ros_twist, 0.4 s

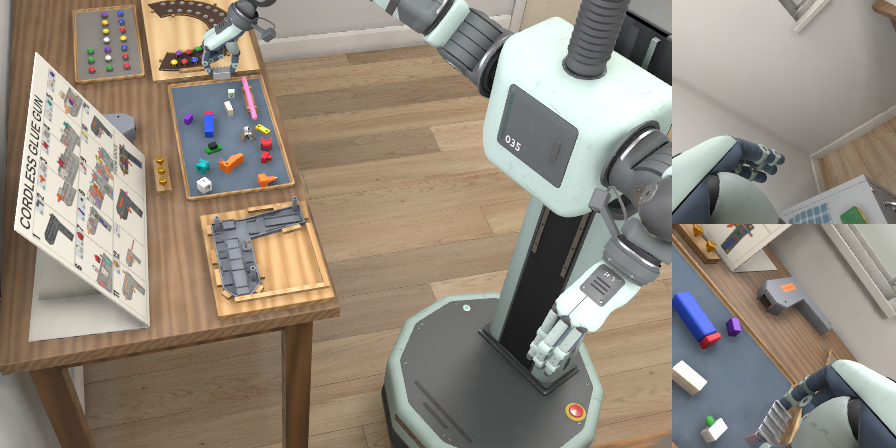R 320 -677 60, 0 1 -100, 91 -41 0, 19, tips 12 18 104, 12 61 105, 5 38 53, -9 35 48. L 418 307 306, 0 0 -100, -100 0 0, 81, tips 13 10 103, 18 -89 104, 3 -89 105, -11 -90 102. Base. Camera 1007 569 1096, -44 -53 -73, -80 60 4

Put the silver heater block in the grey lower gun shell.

right_twist: {linear: {x: 0.087, y: 0.162, z: 0.026}, angular: {x: 0.00, y: 0.00, z: 0.54}}
right_gripper: {position: 0.004}
right_thumb: {thumb_x: 0.000, thumb_y: 0.000, thumb_z: 0.000}
right_index: {index_x: 0.000, index_y: 0.000, index_z: 0.000}
right_middle: {middle_x: 0.000, middle_y: 0.000, middle_z: 0.000}
right_ring: {ring_x: 0.000, ring_y: 0.000, ring_z: 0.000}
left_twist: {linear: {x: 0.000, y: 0.000, z: 0.000}, angular: {x: 0.00, y: 0.00, z: 0.00}}
left_gripper: {position: 0.081}
left_thumb: {thumb_x: 0.000, thumb_y: 0.000, thumb_z: 0.000}
left_index: {index_x: 0.000, index_y: 0.000, index_z: 0.000}
left_middle: {middle_x: 0.000, middle_y: 0.000, middle_z: 0.000}
left_ring: {ring_x: 0.000, ring_y: 0.000, ring_z: 0.000}
cmd_vel: {linear: {x: 0.000, y: 0.000}, angular: {z: 0.000}}
